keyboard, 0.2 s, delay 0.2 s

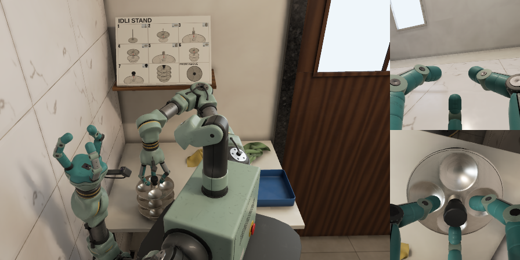R -172 786 958, 0 100 0, -95 0 30, 42, tips 0 -30 146, 25 15 147, -25 14 146. L -240 349 557, 19 -96 -22, 34 -15 93, 40, tips 0 28 146, 24 -14 147, -24 -14 146. Base. Camera 959, -1 51 86, 100 2 0

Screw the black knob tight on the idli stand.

-
